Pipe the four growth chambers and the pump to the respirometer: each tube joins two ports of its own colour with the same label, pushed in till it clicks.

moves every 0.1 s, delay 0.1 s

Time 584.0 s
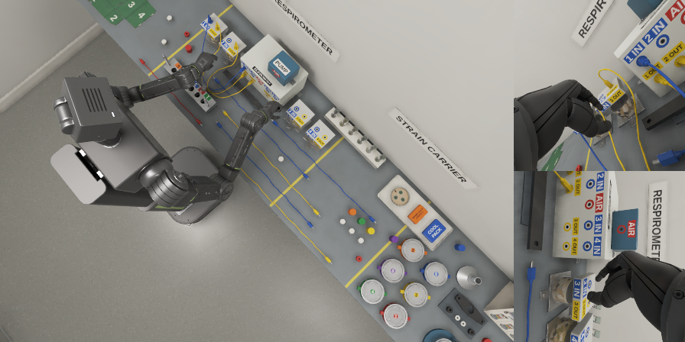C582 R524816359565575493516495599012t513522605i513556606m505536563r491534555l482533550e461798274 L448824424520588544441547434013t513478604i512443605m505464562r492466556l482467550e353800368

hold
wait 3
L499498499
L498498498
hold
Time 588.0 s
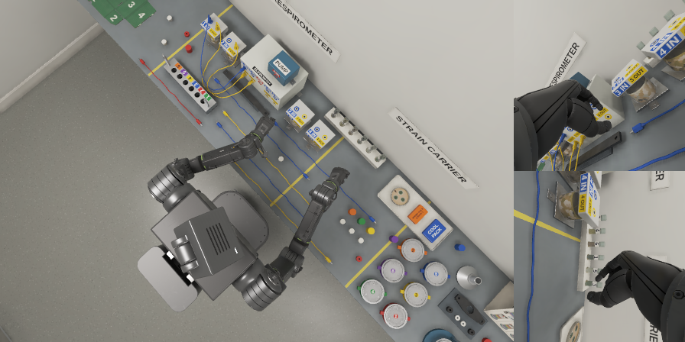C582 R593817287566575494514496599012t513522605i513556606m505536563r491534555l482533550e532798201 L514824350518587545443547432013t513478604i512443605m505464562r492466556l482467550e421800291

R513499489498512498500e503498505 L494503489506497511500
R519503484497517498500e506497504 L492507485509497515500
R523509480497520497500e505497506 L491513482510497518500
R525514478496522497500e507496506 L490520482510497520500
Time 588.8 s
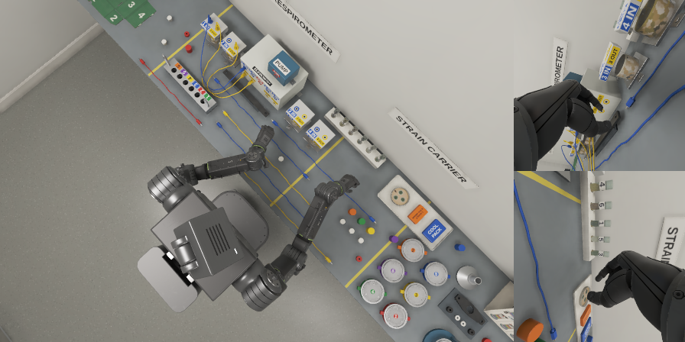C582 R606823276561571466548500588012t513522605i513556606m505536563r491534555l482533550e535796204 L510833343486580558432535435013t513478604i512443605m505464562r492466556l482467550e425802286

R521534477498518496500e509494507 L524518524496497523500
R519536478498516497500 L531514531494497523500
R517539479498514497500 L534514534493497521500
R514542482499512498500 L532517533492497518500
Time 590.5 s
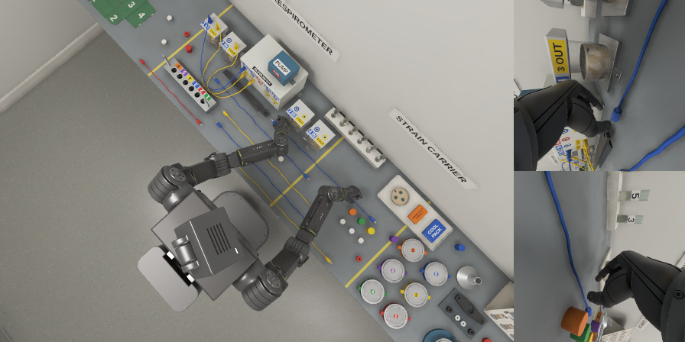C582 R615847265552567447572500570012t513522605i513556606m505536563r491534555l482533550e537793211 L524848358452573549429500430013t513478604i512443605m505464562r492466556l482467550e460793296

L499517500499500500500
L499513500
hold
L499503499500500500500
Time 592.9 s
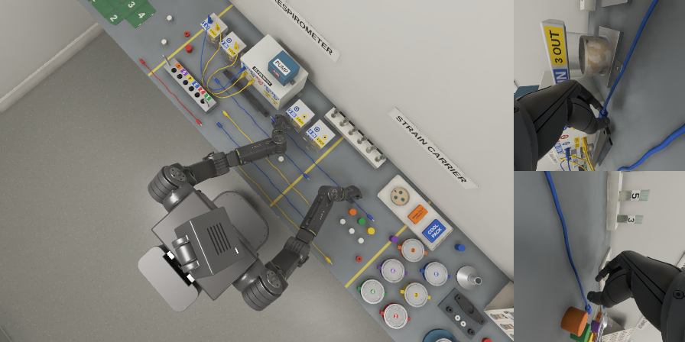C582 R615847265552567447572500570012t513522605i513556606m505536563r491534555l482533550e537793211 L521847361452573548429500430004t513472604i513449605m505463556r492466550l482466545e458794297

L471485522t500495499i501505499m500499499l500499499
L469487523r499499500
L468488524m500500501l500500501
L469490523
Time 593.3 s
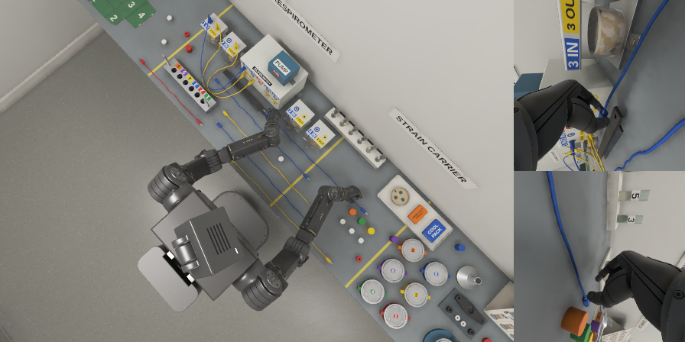C582 R615847265552567447572500570012t513522605i513556606m505536563r491534555l482533550e537793211 L512842368452573548429500430004t513472604i513449606m505462554r492465549l482465544e450795300

L472492520
L476494517
L482496513
L487496510
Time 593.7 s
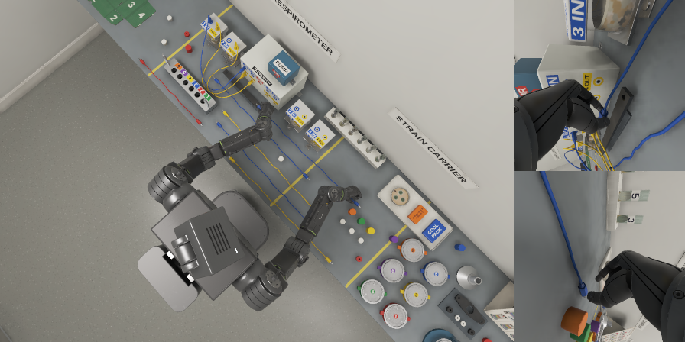C582 R615847265552567447572500570012t513522605i513556606m505536563r491534555l482533550e537793211 L504840374452573548429500430004t513472604i513449606m505463555r491465549l482465544e442796302

hold
hold
hold
hold
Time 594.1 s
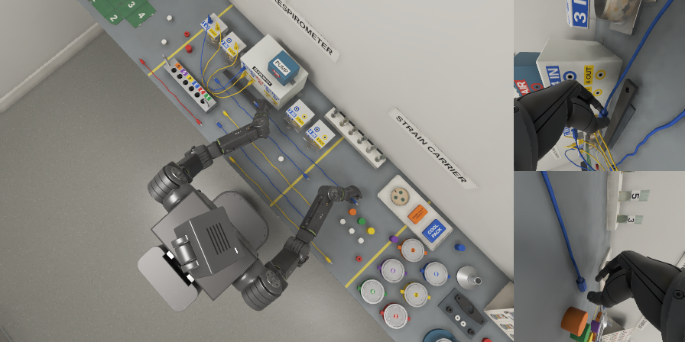C582 R615847265552567447572500570012t513522605i513556606m505536563r491534555l482533550e537793211 L501839376452573548429500430004t513472604i513449606m505463555r491465549l482465544e440795303

L499499499
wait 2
R499504499500499500500
R498509498
R498515498500498500500
R498517499
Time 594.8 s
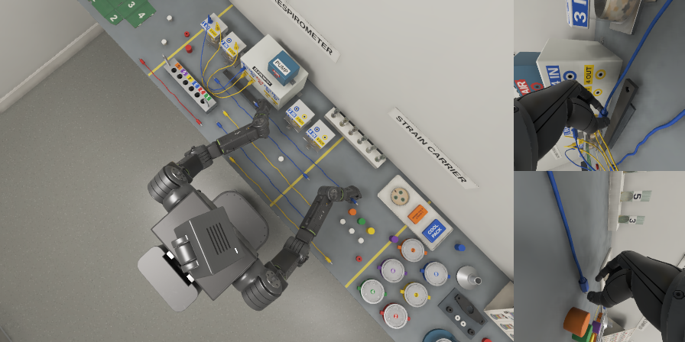C582 R615849265553567447571500570012t513522605i513556606m505536563r491534555l482533550e537793212 L501839376452573548429500430004t513472604i513449606m505463555r491465549l482465544e440795303

R499515499
R499511499
R499507499
hold
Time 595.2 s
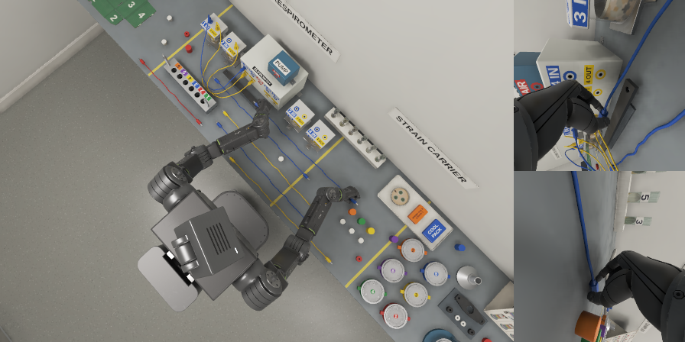C582 R615853265553567448570500571012t513522605i513556606m505536563r491534555l482533550e537793213 L501839376452573548429500430004t513472604i513449606m505463555r491465549l482465544e440795303

hold
Rt500503500i500497500
Rt501505500i501494500
Rt501505500
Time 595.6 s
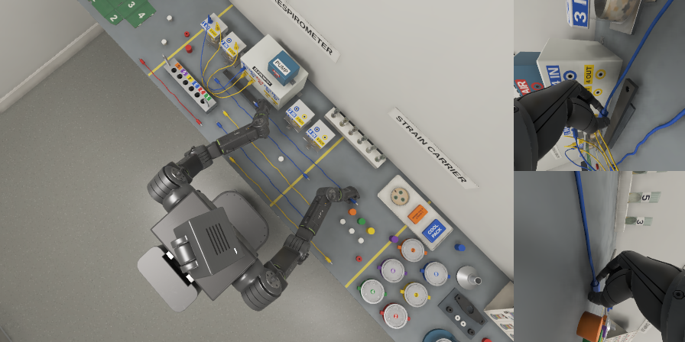C582 R615854265553567448570500571010t512523605i512556606m505536563r491534555l482533550e537793214 L501839376452573548429500430004t513472604i513449606m505463555r491465549l482465544e440795303

Rt501505500i501493500
Rt501505500i501492499
Rt500505500i501491499
Rt500504499i501492498
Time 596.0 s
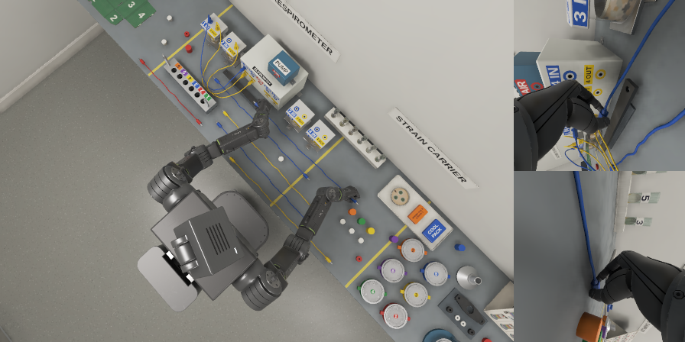C582 R615854265553567448570499571005t512527605i513553607m505536563r491534555l482533550e537793214 L501839376452573548429500430004t513472604i513449606m505463555r491465549l482465544e440795303

Rt501508497i502488496m500500498r500500499l500500499
Rt502512495i503484494m500500497r500500498l501500498
Rt502513495
Rm500500497r500500498l501500498
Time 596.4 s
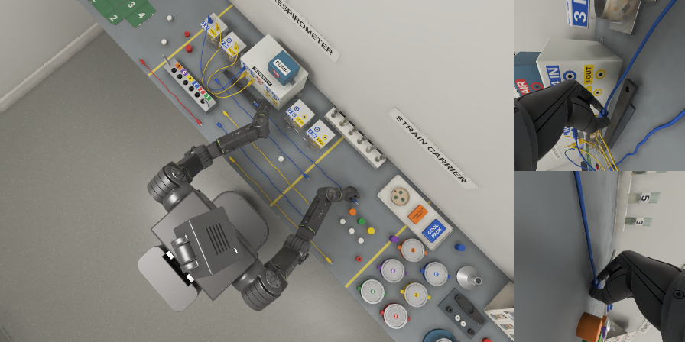C582 R615854265553567448570499571002t513529604i513551606m505537560r491534553l482533549e537793214 L501839376452573548429500430004t513472604i513449606m505463555r491465549l482465544e440795303

Rt501512496r500500498l501500498
R499500498i503485495m500500497r500500498
R498496498r500500498l500500498 L499495499
R498488499 L499491500
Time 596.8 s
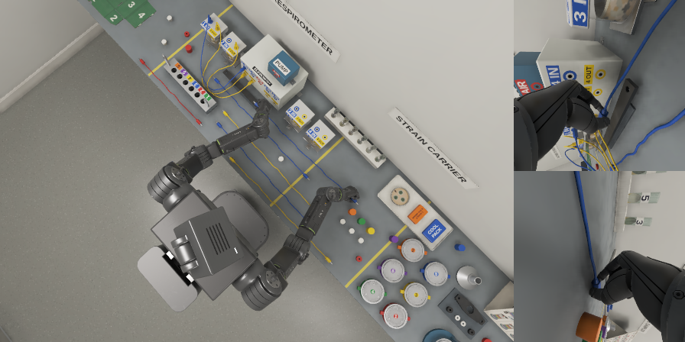C582 R615853265553567448570499571002t513529604i513551606m505537557r492534551l483533546e537793214 L501839376452573548429500430004t513472604i513449606m505463555r491465549l482465544e440795304

R494474500500498501500m500500497r500500498l500500498 L498481501500500498500e493498506
R490459502501496500500t501508498i501489497r500501498 L496471503499500495500
R482445506502491499500t501505499i500493498l500501499 L493462506498500491500
R474438510502487499500t501507498i500491497 L491455509497499487500
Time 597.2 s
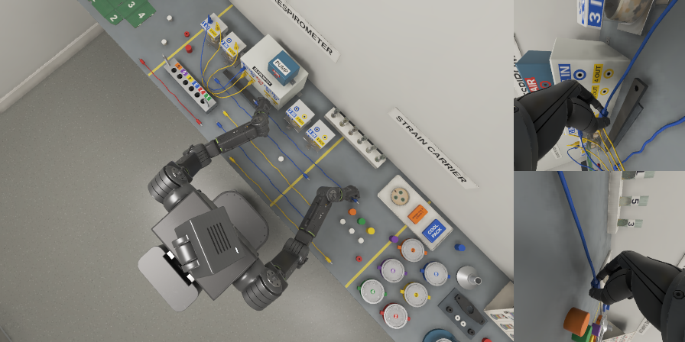C582 R613843266555567451567499574003t513527605i514550606m505537554r492535549l482533544e536795207 L501832377455576548429502430004t513472604i513449606m505463555r491465549l482465544e437795305

R467435515503483498500t501510497m500501500r500501500l500501500 L490452512496499483500
R462436518503481498500t501511497i501490497r500501499l500501499e497504473 L490451514496498479500
R458439522504479498500t501513496i502489496m500501499 L491452514495498477500
R458443524504478499500t501514496i502487496l500501499 L493455514495498477500
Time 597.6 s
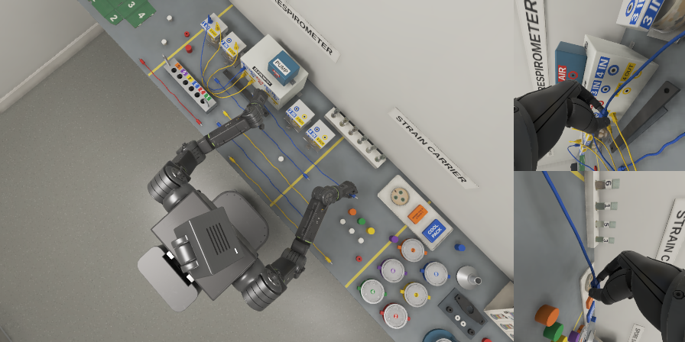C582 R604826271563568462555496584003t513528605i513550606m506538554r492536548l482534544e534797200 L499820380468584544431511428004t513472604i513449606m505463555r491465549l482465544e432794307

R464453522503480499500i502487495 L495461511496498480500
R472464518502484499500r500501499 L497470509497499484500
R482478511501490499500i502486495 L499482505498499490500
hold
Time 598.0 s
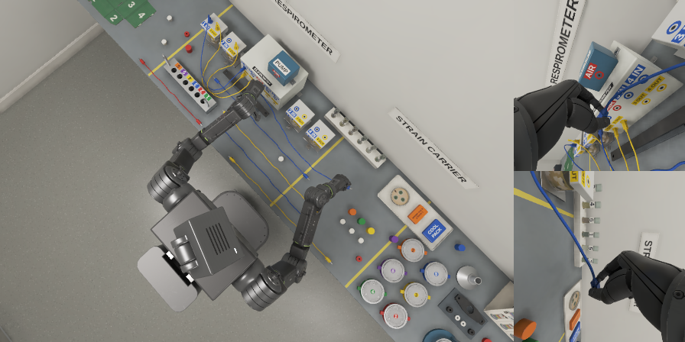C582 R594812278570568478537493593003t513528605i514550606m506538553r492536547l482535543e535797196 L498808384486591539436522426004t513472604i513449606m505463555r491465549l482465544e429793309

L499496500
hold
hold
hold
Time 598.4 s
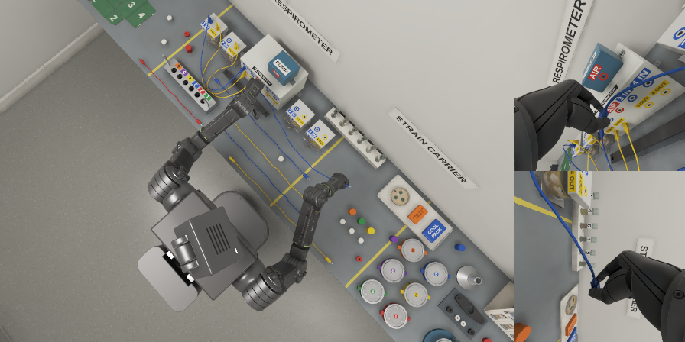C582 R592810279571568480534492594003t513528605i513550606m506538553r492536547l482535543e535797196 L498807384488591539437523426004t513472604i513449606m505463555r491465549l482465544e428793310

hold
L500499499
hold
hold
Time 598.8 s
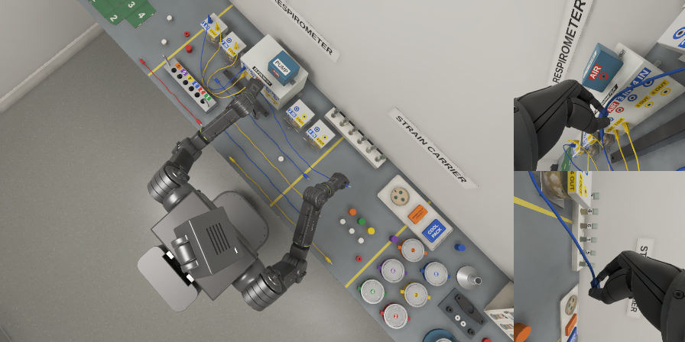C582 R592810279571568480534492594003t513528605i513550606m506538553r492536547l482535543e535797196 L498807384488591539437523426004t513472604i513449606m505463555r491465549l482465544e428793310

B500503500
B500509500
R499499500 B500517500
B500526500
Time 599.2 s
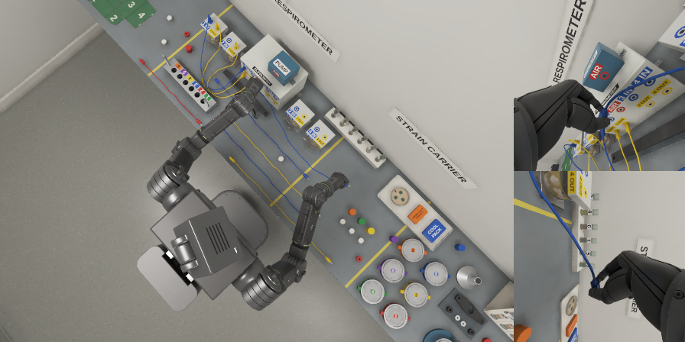C582 R591811280571568480534492594003t513528605i513550606m506538553r492536547l482535543e534797197 L497807385488591539437523426004t513472604i513449606m505463555r491465549l482465544e427793311

R497498502500500500500 B500534500
B500542499
B500549499
B500555499
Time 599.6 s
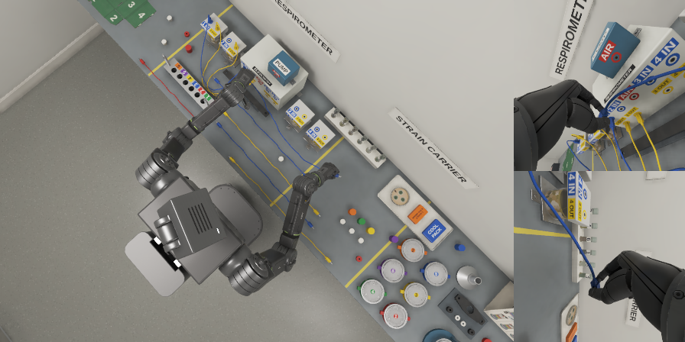C582 R579810294570568480534492594003t513528605i513550606m506538553r492536547l482535543e521797210 L484807399488591539437523426004t513472604i513449606m505463555r491465549l482465544e414793324

B500559500
B500562500
B500565500
B500567499
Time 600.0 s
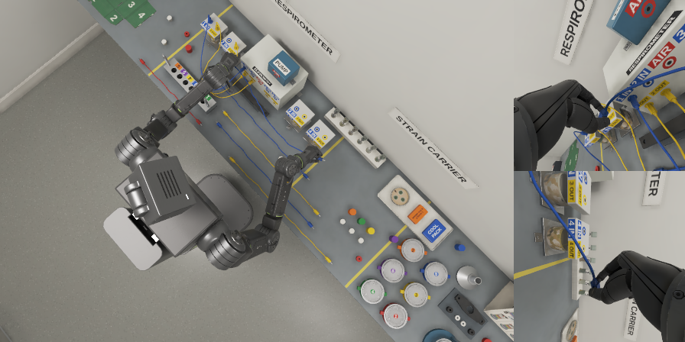C582 R563810310570568480534492594003t513528605i513550606m506538553r492536547l482535543e508797224 L469807415488591539437523426004t513472604i513449606m505463555r491465549l482465544e402793338

B500567499
B500565499
Lt500494498m500500501r500500501l501501501 B500563500
Ri502487496 B500559500
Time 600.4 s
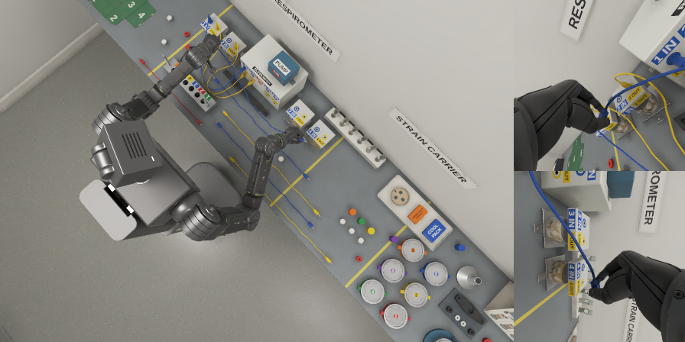C582 R544810330570568480535492594003t513528605i513550606m506538553r492536547l482535543e488797244 L450807436488591539437523426004t513472604i513449606m505463555r491465549l482465544e382793359

B500555499
B500549499
B500543500
B500536500
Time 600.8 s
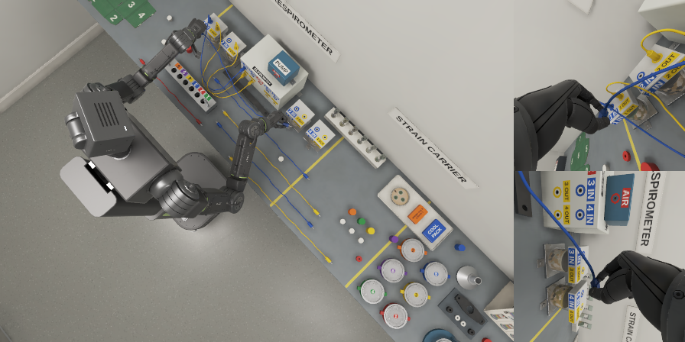C582 R527810348570568480535492593003t513528605i514550606m506538553r492536547l482535543e469797264 L433807454488591539436523426004t513472604i513449606m505463556r491465550l482466545e364793379

B500528500
B500519500
B500510500
hold
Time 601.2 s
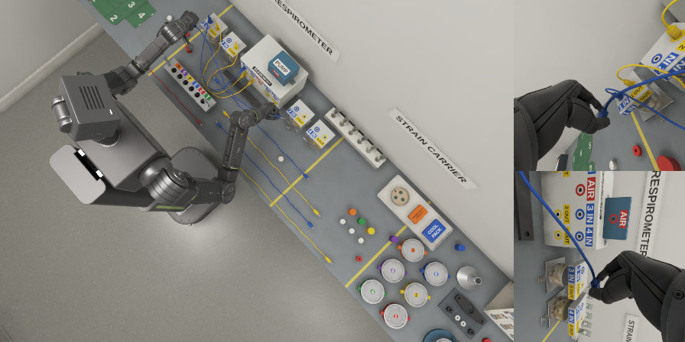C582 R521810355570568480535492593003t513528605i514550606m506538553r492536547l482535543e463797271 L427807461488591539436523426004t513472604i513449606m505463556r491465550l482466545e358793386

hold
hold
hold
hold
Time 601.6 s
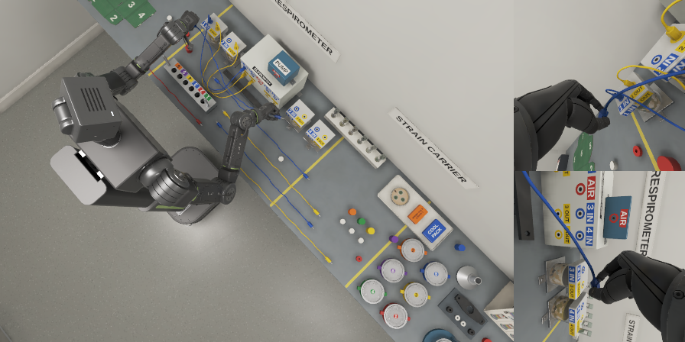C582 R522810354570568480535492593003t513528605i514550606m506538553r492536547l482535543e463797271 L428807460488591539436523426004t513472604i513449606m505463556r491465550l482466545e358793386

hold
hold
hold
R495492501501498500500 L501491499499500498500
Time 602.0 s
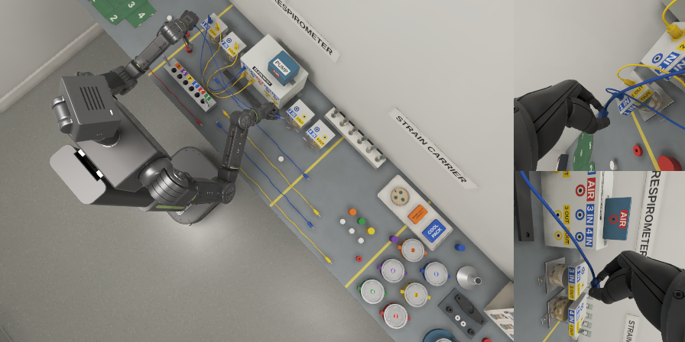C582 R521810354570568480535492593003t513528605i514550606m506538553r492536547l482535543e463797271 L427807460488591539436523426004t513472604i513449606m505463556r491465550l482466545e358793386

R488484506501495500500 L502482500498499494500
R475475515501489500500 L505472501497499488500
R464471523502483500500 L508467502495498483500
R458469529502479500500 L511465502493498479500
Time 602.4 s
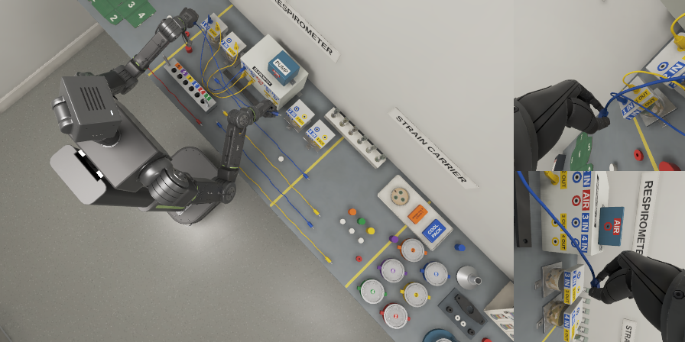C582 R517806357571568485529491595003t513528605i514550606m506538553r492536547l482535543e464797271 L429802460494593537439526425004t513472604i513449606m505463556r491465550l482466545e358792386

R457470532502477500500 L514466501492497477500
R460470535502477500500 L517467501491497477500
R463471538502477501500 L519469500491496477500
R469470541501477501500 L522471499490496477500
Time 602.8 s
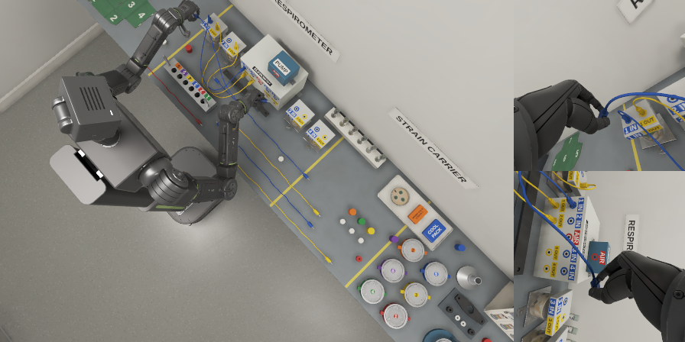C582 R504796368573568503505489599003t513528605i514550606m506538553r492536547l482535543e465796274 L434792461516594529448533421004t513472604i513449606m505463556r491465550l482466545e362792387

R474469543500477502500 L526473497489496478500
R480470544499477502500 L529475496488495478500
R484474545498478502500 L531478494487495479500
R488481542497478502500 L532483494486495480500
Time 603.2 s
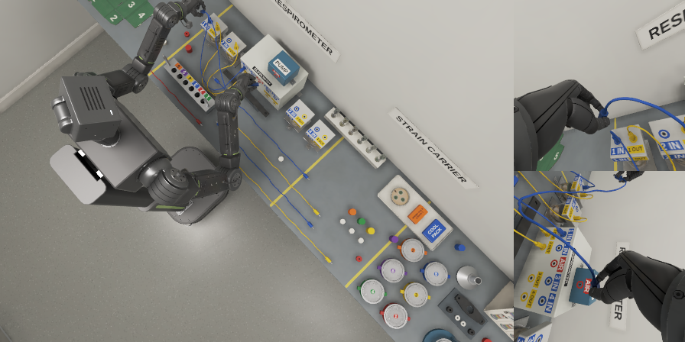C582 R496788382569569520482490598003t513528605i514550606m506538553r492536547l482535543e470792283 L443784460537591519460534415004t513472604i513449606m505463556r491465550l482466545e370791387

R490490539497479501500t501514495 L532489493485495481500e526494498
R489505533497480501500 L531498492484495482500e517495500
R488520526497481500500 L528507492483494482500e509497500
R485537518498482499500 L524517493483494483500e503500499
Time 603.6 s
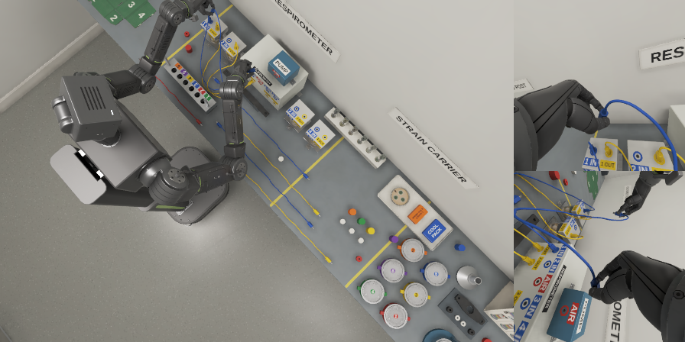C582 R493786395563571532461493592003t513529605i514550606m506538553r492537547l482535543e475786292 L453781458554584507471526408004t513472604i513449606m505463556r491465550l482466545e378790386

R483550510499482499500 L521526494483495483500e498502498
R482561504499484498500 L517534495484495485500e495504496
R482566500499485498500 L514541495484495486500e491505497
R484569498499487498500 L511549496485495487500t501494498e490506496
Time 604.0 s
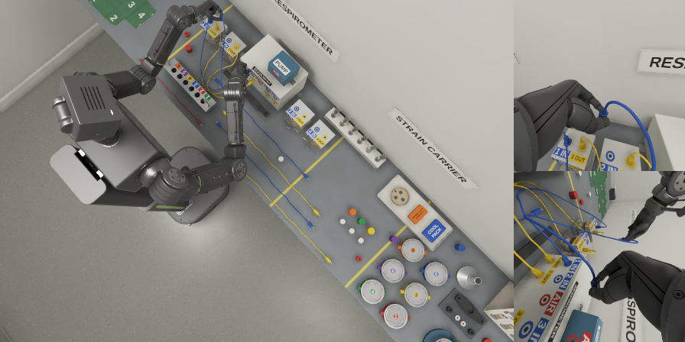C582 R487801399557571542445496583003t513529605i514550606m506538553r492537547l482535543e475786291 L461789456568573496480513403004t513472604i513449606m505463556r491465550l482466545e378790385

R487568499500488498500 L508556496487496488500
R494560502500490498500 L506560497489497490500t501493498i500506498
R501547506500492498500 L504560497492497493500t502492498i501507498m500500499r500499499l500499499e496504494
R506530507 L502550498495498495500t501491497i501509497m500500498r500499498
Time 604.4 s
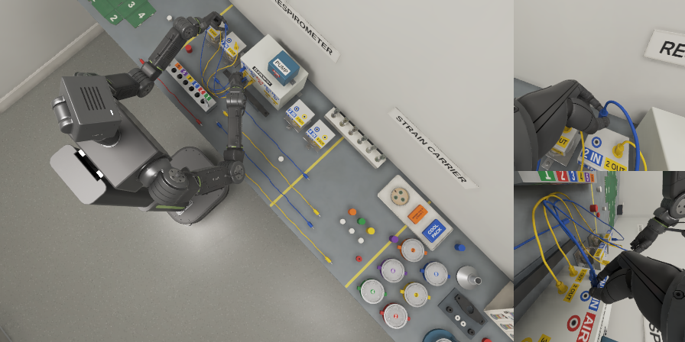C582 R484821400553570548434498576003t513529605i514550606m506538553r492537547l482535543e473789288 L464805455577563489485501401004t513472604i513449606m505463556r491465550l482466545e375792383

R508517507 L500538498t501490497i501510497l500499498
L499522499t501489496i502511496m500499498r500499498
R503501502 Lt500493498i502509497
Lt499496499i501506498
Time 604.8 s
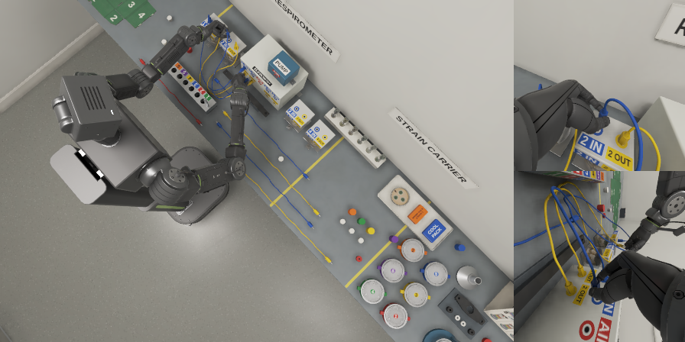C582 R486827402552569550432498573003t513529605i514550606m506538553r492537547l482535543e474787291 L464817455579560488486499401003t514471604i513449605m505462554r492464548l482465543e374793382

Lm500501501r500501501l500501501
Lt500495499m500501502r500501502
Ll500501502
hold
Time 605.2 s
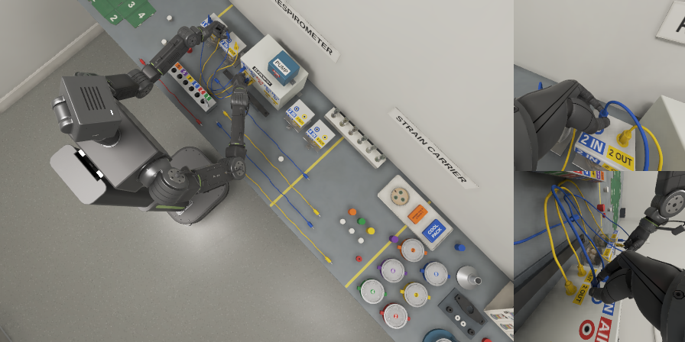C582 R486827402552569550432499573003t513529605i514550606m506538553r492537547l482535543e474787291 L464818455579560488486499401004t513473604i513450605m505463555r492465549l482466544e374793382

hold
hold
L499499498
hold
L500499498
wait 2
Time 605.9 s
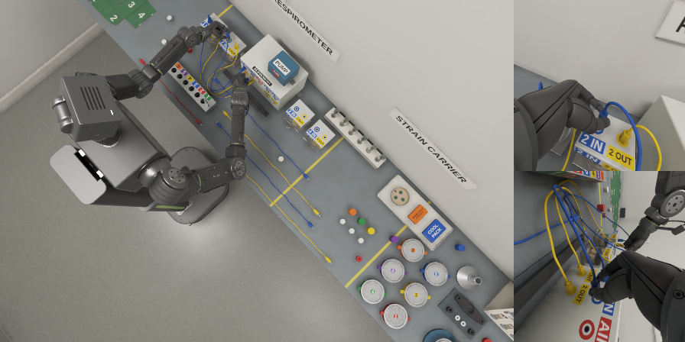C582 R486827402552569550432499573003t513529605i514550606m506538553r492537547l482535543e474787291 L464818455579560488487499401004t513473605i513450605m505463555r492465550l482466545e374793382

hold
R502500501501498499500 L500502500498500505500
R505500504502496499500 L500505501496500509500
R507500505 L500507501496500509500
R508499505 L500508500
